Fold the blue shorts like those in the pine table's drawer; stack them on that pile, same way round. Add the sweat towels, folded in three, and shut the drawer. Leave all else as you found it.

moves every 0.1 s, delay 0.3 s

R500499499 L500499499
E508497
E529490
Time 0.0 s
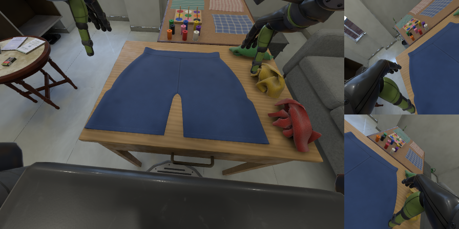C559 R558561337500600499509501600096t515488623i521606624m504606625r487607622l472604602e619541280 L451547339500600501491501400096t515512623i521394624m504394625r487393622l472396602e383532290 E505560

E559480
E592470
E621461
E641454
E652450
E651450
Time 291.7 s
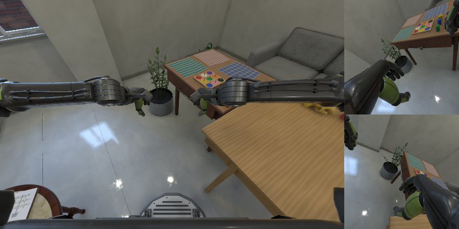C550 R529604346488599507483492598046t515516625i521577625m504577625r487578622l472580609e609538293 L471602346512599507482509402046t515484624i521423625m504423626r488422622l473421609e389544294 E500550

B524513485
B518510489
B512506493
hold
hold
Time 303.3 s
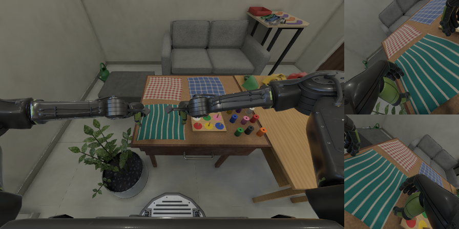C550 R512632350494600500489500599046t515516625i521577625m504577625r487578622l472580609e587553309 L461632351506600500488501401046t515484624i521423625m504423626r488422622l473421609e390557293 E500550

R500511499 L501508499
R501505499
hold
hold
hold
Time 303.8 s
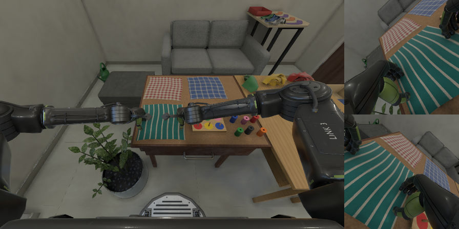C550 R511640351495600499490500599046t515516625i521577625m504577625r487578622l472580609e584559309 L461638351506600499489500401046t515484624i521423625m504423626r488422622l473421609e391561294 E500550

hold
hold
R501498500
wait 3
R500500499 L501499500
R500502499 L501501500500500501500
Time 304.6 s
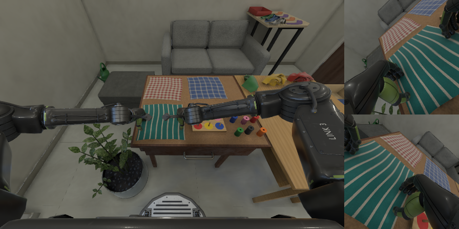C550 R511640351495600499490500599046t515516625i521577625m504577625r487578622l472580609e584559309 L461638351506600500489500401046t515484624i521423625m504423626r488422622l473421609e391561294 E500550

R501503499 L501502499
R501502499 L500502499
R501502499 L500502499
R500502499 L501502499
R500503500 L501502499
R501503500 L501502499
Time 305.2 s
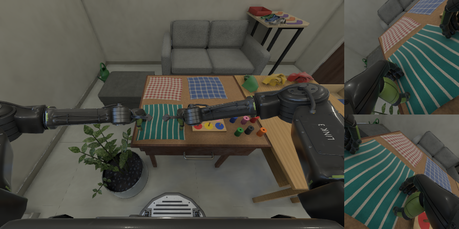C550 R511642351495600499490500599046t515516625i521577625m504577625r487578622l472580609e584560309 L461640351505600499489500401046t515484624i521423625m504423626r488422622l473421609e392562294 E500550

R501503499 L501503498
Rm500501501
Rt500501500 L500503499
hold
Rt500502500m501502501 Lm500499500
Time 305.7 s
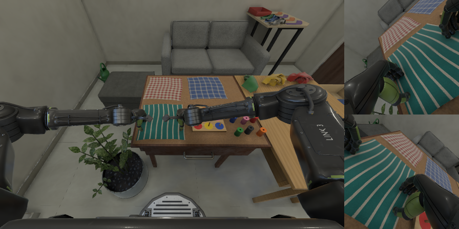C550 R511642351495600500490500599047t515515625i521577625m504576625r487578622l472580609e584560310 L461640352505600500489501401046t515484624i521423625m504423625r488422622l473421609e392563295 E500550

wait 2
Rm500503501 Lm500499501
Rt500503499
Rt500506499i500496500m500496500r500495500l500495500 L500503498500500500500t500495500i500505500m500504501r500505500l500506500
R501503499500500498500t500506500 L500503498501500500500
Ri500496500m500496500r500495500l500495500 L500503497501500500500i500505500m500504500r500505500l500506500
Rt500504500i500496500m500496500r500495500l500495500 Li500505500m500505500r500505500l500505500
R501503498t500504500i500496500m500495500r500495500l500495500 L500503498500500500500t500495500i500505500m500505500r500505500l500505500
Rt500504500i500496500m500496500r500495500l500495500 Lt501495500i500505500m500505500r500505500l500505500
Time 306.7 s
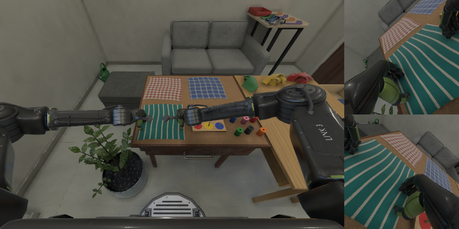C550 R511642352496600500490499599041t515519624i521574625m504575625r487574622l472575609e583560310 L461640352505600502489502401043t515484625i521427625m504424626r488426622l472426609e392563294 E500550

Rt500505500i500496500m500495500r500495500l500495500 Lt501495500i500505500m500505500r500505500l500505500
Ri500496500m500495500r500495500l501495500 L500502500t501494500i500505500m500505500r500505500l500505500
Rt500507500i500496500m500495500r500495500l501495500 Lt501493500i500505500m500506500r500505500l500505500
Ri500496501m500495500r500495500l500495500 Lt501492500i500505500r500505500l500505500
Rt500508499i500496500m500494499r500495500l500495500 Lt500492500i500506500m500506500r500505500l500505500
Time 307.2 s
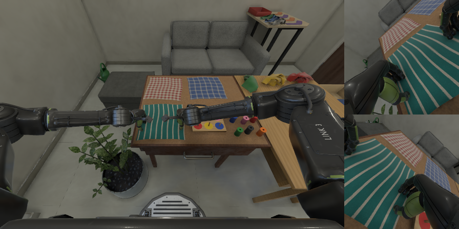C550 R511642352496600500490500599034t515520625i521567625m504570625r487566622l472568609e583560310 L461640352505600502489502401035t514482625i521435625m504431626r488434622l472434609e392563295 E500550

Rt500510499i500495500m500494500r500495500l500495500 Lt501491500i500506500m500506500r500505500l500505500
R501503499i500494500m500495500r500495500l500495500 Lt501490499i500506500m500506500r500505500l500505500
R501502500i500495500m500495500r500495500l500495500 Lt501489499i500506500m500506500r500505500l500505500
Rt501510500i500494500m500494500r500495500l500495500 Lt501488499i500506500m500506500r500505500l501504500
Rt500508500i500494500m500494500r500495500l500496500 L500502500t501487499m500506500r500505500
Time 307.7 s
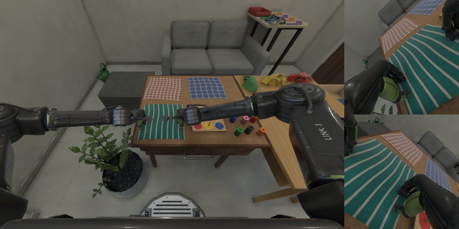C550 R510642351496600499489500599025t514522625i521561626m504563625r487558622l472559609e583560311 L461640352505600501489502401022t514478626i521443626m504439626r488442622l472442609e392563295 E500550

R502503500t500509500i500494500m500494500 Lt501486498m500506499r500503500
Rt501511499m500494500 L499502501t501485498
Rt501512498m500494499 Lt501487499
R502503501t501514498 Lt500490499
Rt501511498i500499500m500499500 L500502501t500489499
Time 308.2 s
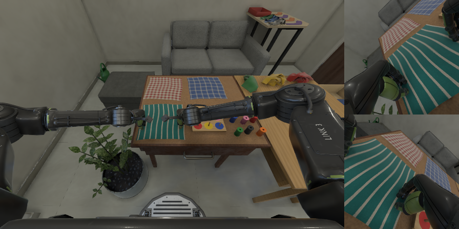C550 R510642351496600499489500599011t514528626i521552626m504555626r487551622l472553609e583560311 L461640351505600501489502401008t515472626i521450626m504448625r488449622l473447609e392563295 E500550

Rt502524493i499492497m500497499 Lt501481494i500506498m500503499
R502502502t504536485i499486493m500493496 Lt503474489i499511495m501506497
Rt505538480i498483491m501491495 Lt503474488i499511495
Rt504530484i497484492m501494497 Lt505469484i498515492m501506496
R500500498t503516492i496491496m500496498 Lt505470484i498516492m500507496
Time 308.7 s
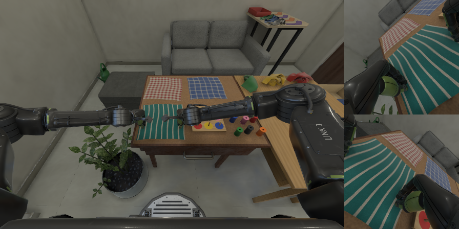C550 R511642351496600499490500599000t515540624i521549625m504549625r487551622l472553609e583560311 L461640351505600501489502401000t514459625i521451625m504451625r488449622l473447609e392563295 E500550

Rt502507497i498495498m499498500 Lt506468482i497518491m500508496
R501499498t501498500i500499500m499500501 L500499499t506469483
R501497499t500494501i500501501m500502501 L500497499t506470483
R501494499 L500493499
R500489499t500497500 L500489499t505480489i498514493m501505497
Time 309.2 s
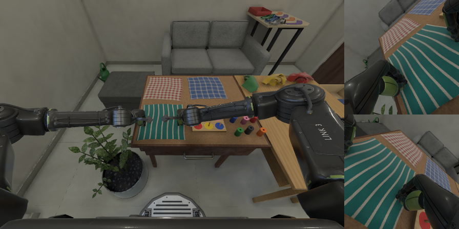C550 R511642351496600500490500599000t513547622i522549625m503549625r487551622l472553609e583560310 L461640351505600502489502401000t513454622i521451625m503451624r488449622l473447609e392563294 E500550

R500488499 L500488499t505480490
R501489499t501499500 L501490499t505478489i498515493m502506497
R501491499 L501491499t505477488i500516493m501506497
R500493499t501499500m500499500 L501493500t503486493i499510496m501504498
R500496499 L501495500t501495497i498504498m500502499
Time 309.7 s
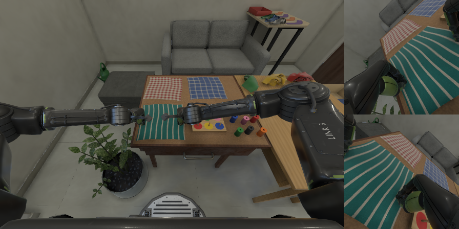C550 R511638351497600500490500599000t512543622i522548625m503551625r487551622l472553609e584558310 L461636351505600502489502401000t513454622i522450625m504451624r488449622l473447609e391561293 E500550

Lt502503501i502501500m500500501
Lt501503500m500499501
Li500501500
Rm500499499
R501499498t501497501i502507502m500502500r500503500l500502500
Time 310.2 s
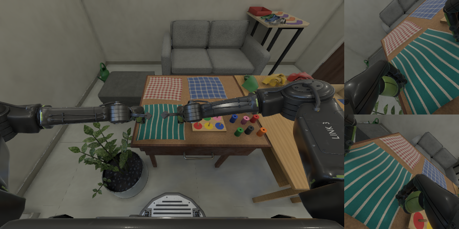C550 R511636351497600500490500599000t512542622i522548625m503551626r487551622l472553609e584557310 L461634351505600502489502401000t514456623i522449626m503450625r488449622l473447609e390560293 E500550

R500498496t501485502i502516503m500512501r500512501l499511502 Lm500501500
R500498493500500499500t501473502i502526503m500526502r500522501l499524501
R500498491t500473501i500529500m501528500r500523500l500524500 Lm500501499
R500498489500500498500t501483500m501518499l501515499
R500498489i498513498r500510499l501510498
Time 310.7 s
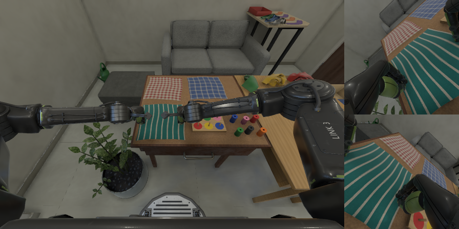C550 R511636350497600500490500599010t513533623i523557627m503558626r487558622l471560611e584557309 L461634351505600502489502401000t514458622i522449626m504450626r488449622l473447609e390560293 E500550

R500499489i498504498r500506499 L500499499t501499500
R501499489500501499500e498498501
R500499489r500502500 Li499501499
R500498490t501501501i499499499 Lt501499500
R500499491
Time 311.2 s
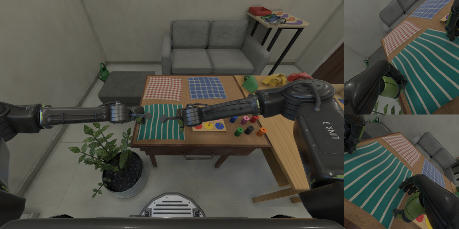C550 R511636345499600499490500600056t514511624i522583627m504581626r487581621l472584609e584556310 L461634351505600502489502401000t514458622i522449626m504450625r488449622l473447609e390560293 E500550

R500500491
R500500491
R500501491 Li500502500
R500503491
R500505491
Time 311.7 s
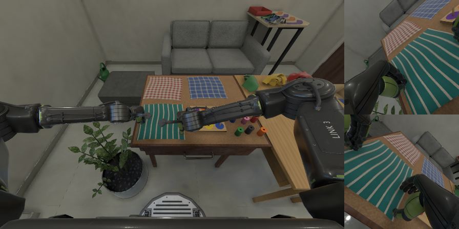C550 R510635340500600500491500600055t515512625i521581625m504581626r487582622l472585609e584556310 L461634351505600502489502401000t514457622i522449625m503450625r488449622l473447609e390560293 E500550

R500505493
R500506494
R500505494
R501504495
hold
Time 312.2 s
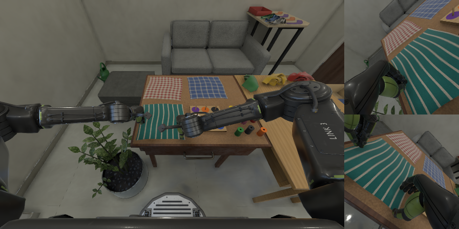C550 R510638336500600500491500600055t515512625i521581625m504581626r487582622l472585609e584559310 L461634351505600502489502401000t514458623i522449626m503450625r488449622l473447609e390560293 E500550

hold
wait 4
R500500499
R500502499 Lt501498500
R501504499
R501505499
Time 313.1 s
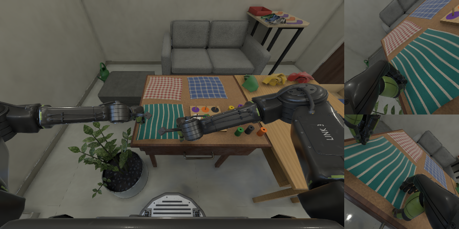C550 R510639335500600499491501600055t515512625i521581625m504581626r487582622l472585609e584560309 L461634351505600502489502401000t514458623i522449626m503450625r488449622l473447609e390560293 E500550

R501504499
R500504499
R500504499m500501500
R501505499500500499500
R501504499
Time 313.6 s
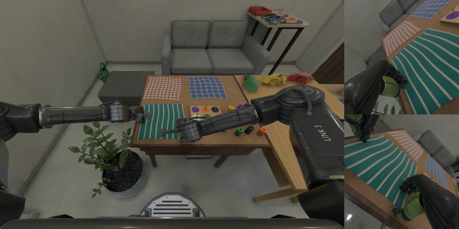C550 R510642335500600500491500600055t515512625i521581625m504581625r487582622l472585609e584562309 L461634351505600502489502401000t514457623i522449626m503450625r488449622l473447609e390560293 E500550

Rm500502500
hold
Ri501501500m500503500
R501503498t501502500
hold
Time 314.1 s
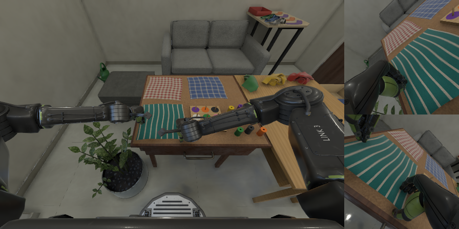C550 R510642335500600499491501600056t515511624i521582625m504582625r487582622l472585609e583562310 L461634351505600502489502401000t514457623i522449626m503450625r488449622l473447609e390560294 E500550

R501503499m500501501
hold
Ri501501501
Ri500501501
hold
Rt500513500i500488500m500489500r500488500l501487500 Lt501499499
Rm500488500
R501504498i500487500m500487500r500488500l500488500
Rt500512499i500485499m500488499r500489500l500493500 Lt501499500
Rt501512500i500490499m500494500r500495500l500495500
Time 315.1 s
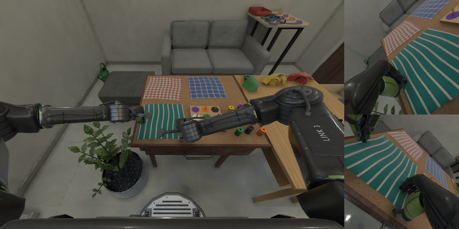C550 R510641335500600500491500600046t515514625i521577626m504574626r487573622l473574609e583562310 L461634351505600502489502401000t514457623i522449626m503450625r488449622l473447609e390560294 E500550

Rt500511500i499488499m500495500r500495500l500495500
R501504495t501505499i499489498m500498500
Rt502519494i499480495m500493498
Rt504530487i499473492m500490496
R502504496t502524490
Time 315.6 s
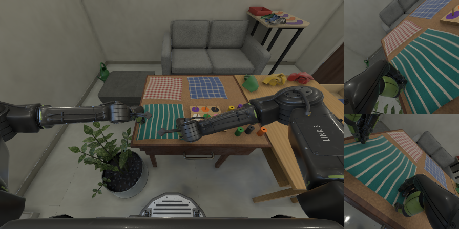C550 R510641336500600501491499600026t515527625i521573627m504563626r487564622l472566609e583562310 L461634351505600502489502401000t514458623i522449626m503450625r488449622l473447609e390560293 E500550

R501502498t501509496i500492497m500497499 Lt501498500
R500499499500500500500t501504499i500494498m500501501
Rt501505499
Rt501506498
Rt501507497
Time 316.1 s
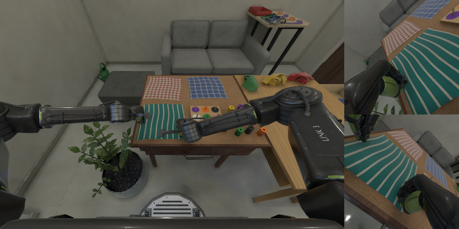C550 R510642335500600500491500600000t516547619i521555623m504555623r487562622l472564609e583562310 L461634351505600502489502401000t514457623i522449626m503450625r488449622l473447609e390560293 E500550

Rt501507497
R501498499t499479505i500512502m500513502r500506500l500506500 L501498499t501499500
R501493499t499468505i501521502m500521502r501512500l500513500 L501495499t501507501i501494501m500493501r499492501l498493501
R501486500i500520502l500513500 L501490498t501519501i501482501m499484501r499483501l498483501
R500478499t500486501m500510500r500510500l500509500 L500485497t501526500i501476500m500475500r500480500l499479501
R500473499m500504500 L500482497t500520500i499479499r501487499
R501473499e503482500 L500482497r501491499l501490499
R501477499e501484500 L501484497t501503500i498496499m501496500r500493500l501494499
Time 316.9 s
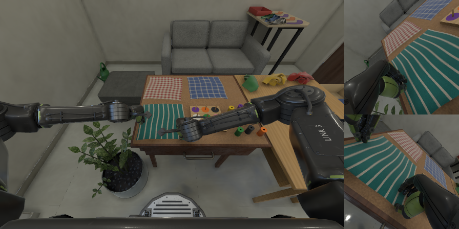C550 R510638335500600500491500600042t515518624i522575626m504575625r488573622l472577609e584559309 L461631351505600502489502401015t514469624i523439627m503438626r487437623l471435610e390558293 E500550

R500482499e502488500 L501486497i499499499r500495500l501496499
R501486499e502492500 L501488498
R501488499500501500500e501494500 L501489498500501500500
R501488500e501493500 L501490497500502500500e500495500
R501489500500502500500 L501490497500502500500e499495499
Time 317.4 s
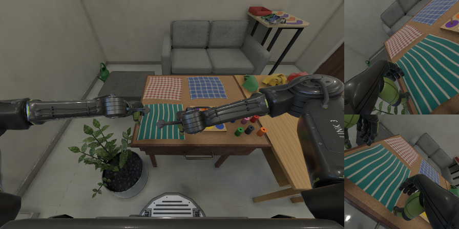C550 R510626335500600500491500600046t515517624i521577626m504577625r487578622l472580609e586552309 L461623350505600502489502401046t515484624i521423625m504423625r488423622l472420609e388555292 E500550

R502490499500503500500 L500491497500503500500
R502489500500503501500 L501490498501503500500
R502490500500503501500 L502490498501504500500
R502490500500504500500 L502490498501505500500
R502490500500505500500 L501491498500505500500
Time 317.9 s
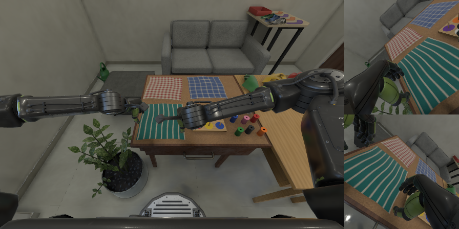C550 R510621335500600500495500600046t515517624i521577626m504577625r487578622l472580609e586549309 L461618349505600502485503401046t515484624i521423625m504422626r488423622l472420609e387552290 E500550

R503490500500505501500 L501491497500506500500
R503491500500505501500 L502491497501506500500
R504491501500506501500 L502491498501507500500
R503491501500507501500 L502492498501507500500
R504492501500508500500 L502492498501508500500
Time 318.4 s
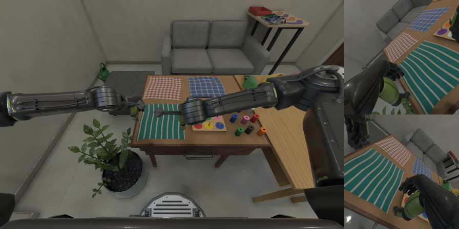C550 R512616336499600500503500600046t515517624i521577626m504577625r487578622l472580609e586547309 L462614348505600502475504403046t515484624i521423625m504422626r488423622l472420609e385550288 E500550

R504492500500508500500 L502492497501509500500
R504492501500508501500 L502492498501509500500
R504492501500509501500e497495501 L502493498501510500500
R505493501500509501500e496496501 L502493498501510500500
R505493502500510501500e497498501 L502493498501511500500
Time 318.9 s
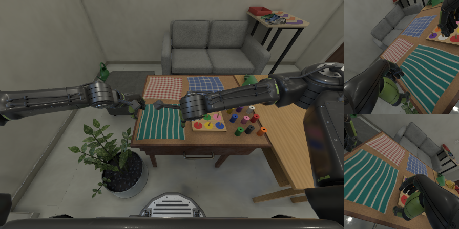C550 R513611337497600500518500598046t515517624i521577626m504577625r487578622l472580609e585545309 L463609347506600504460506409046t515484624i521423625m504422626r488423622l472420609e384548286 E500550

R505494502500510502500e499498500 L503493497501511500500
R505494502500510501500 L503493497502512500500e498496497
R506494501500511501500 L503493498502512500500e500494499
R505494502500512501500 L503493499502513500500
R506496502499512501500 L503495498501514500500
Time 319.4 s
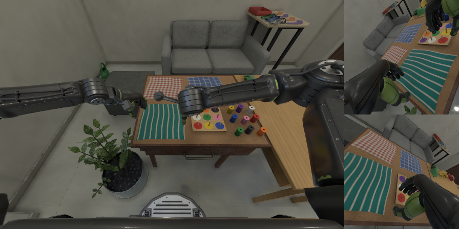C550 R515608338495600501534501594046t515517624i521577626m504577625r487578622l472580609e584543309 L464607346506600504444507418046t515484624i521423625m504422626r488423622l472420609e382545284 E500550

R506495502499512502500 L503494498501514499500
R507495502500513502500 L503494498502514500500
R507495502500514501500 L504495497502515500500
R506495502500514501500 L504496498502515500500
R506496502500514502500 L503496498502516500500
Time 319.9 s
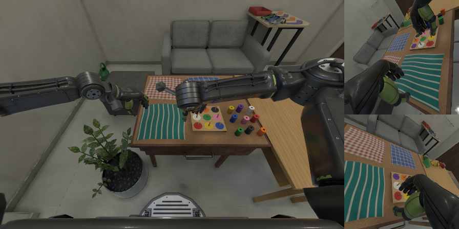C550 R518606340493600501554503584046t515517624i521577626m504577625r487578622l472580609e583544310 L465604346508600505425509435046t515484624i521423625m504422626r488423622l472420609e382545284 E500550

R507497502500514502500e495495501 L503497498502517500500
R508497503500515502500e494486500 L504496498502517500500
R507497503500516502500e493484500 L504497498502517500500
R508497502499516501500e493487500 L504497498502518501500
R508497503499516501500e496491500 L504497499502519501500
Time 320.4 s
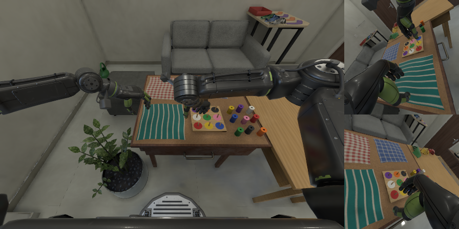C550 R521605342490599504577505564046t515517624i521577626m504577625r487578622l472580609e581542310 L467602345510599507408511463046t515484624i521423625m504422626r488423622l472420609e383548285 E500550

R508498503500516502500e495493500 L504498499502518500500
R507498503500515502500e494491500 L503498499502517500500
R506498502500513502500e496495500 L503498498502515500500
R505499501500510501500 L503499498501511500500
R504499500500507501500 L502499499501507500500
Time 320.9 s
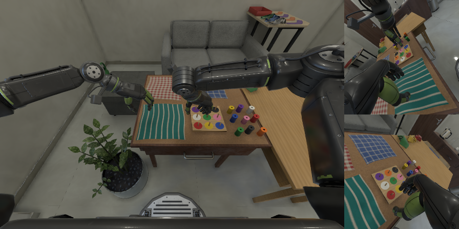C550 R525604344489599506592508539046t515517624i521577626m504577625r487578622l472580609e578536310 L468601345511599507401512496046t515484624i521423625m504422626r488423622l472420609e386551290 E500550

L501499499501504500500
R501499499500501500500
L501499499
hold
B500499500
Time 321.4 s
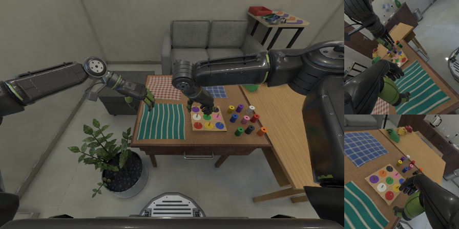C550 R526603344488599507595509528046t515517624i521577626m504577625r487578622l472580609e578536310 L469601344512599507401512509046t515484624i521423625m504422626r488423622l472420609e388552291 E500550

B497494502
B492486505
B486476508
L504497496500500501500 B481466511
B477458514
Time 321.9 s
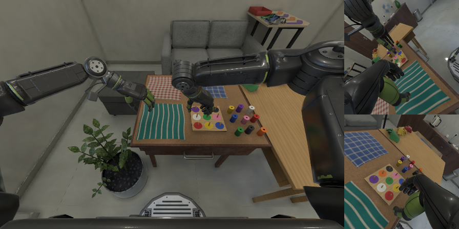C550 R527603344489599507596509528046t515517624i521577626m504577625r487578622l472580609e580536309 L469602344513599507401512508046t515484624i521423625m504422626r488423622l472420609e390552290 E500550

B473452516
B470447518
B469444519
B468442519
B468441519
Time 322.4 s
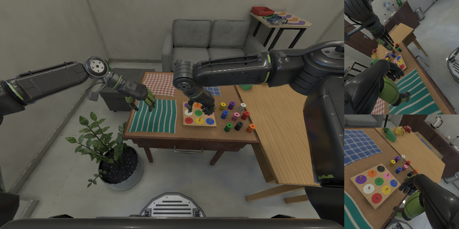C550 R527603344488599507596509528046t515517624i521577626m504577625r487578622l472580609e581535309 L469601344512599507401511508046t515484624i521423625m504422626r488423622l472420609e391552289 E500550

L501499500 B469443519
B471447518
B473451516
B477458514
B481466512
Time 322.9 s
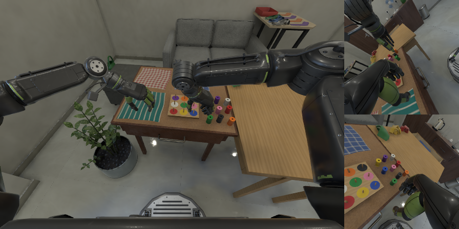C550 R526603345488599507596509528046t515517624i521577626m504577625r487578622l472580609e579536310 L469601345512599507401511508046t515484624i521423625m504422626r488423622l472420609e390552290 E500550

B486475509
B491484505
B496493502
B497494502
B495488505
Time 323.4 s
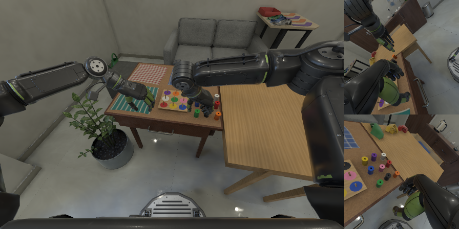C550 R526603345488599507595509528046t515517624i521577626m504577625r487578622l472580609e577536311 L468601345512599507401511508046t515484624i521423625m504422626r488423622l472420609e388552292 E500550

B491478509
B487469512
B483461515
B480454518
B478447521
